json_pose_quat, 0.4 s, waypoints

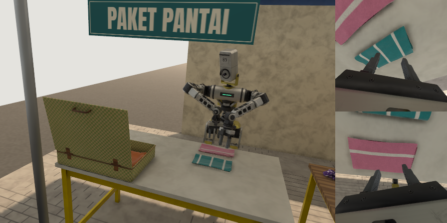R 401 -35 124, 0 0 -100, 35 -94 0, 60. L 564 57 134, 20 -6 -98, 68 73 9, 60. Base. Camera 2150 150 808, -91 -30 -28, -33 94 6
{"right": {"position": [0.401, -0.035, 0.124], "rotation": [0.000, 0.984, 0.175, -0.001], "gripper": 0.060}, "left": {"position": [0.564, 0.057, 0.134], "rotation": [0.107, 0.367, 0.924, 0.008], "gripper": 0.060}, "base": [0.000, 0.000, 0.000]}

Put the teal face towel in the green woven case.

{"right": {"position": [0.396, -0.006, 0.100], "rotation": [0.001, 0.998, 0.069, -0.002]}, "left": {"position": [0.579, 0.011, 0.105], "rotation": [0.163, 0.133, 0.978, 0.002]}}
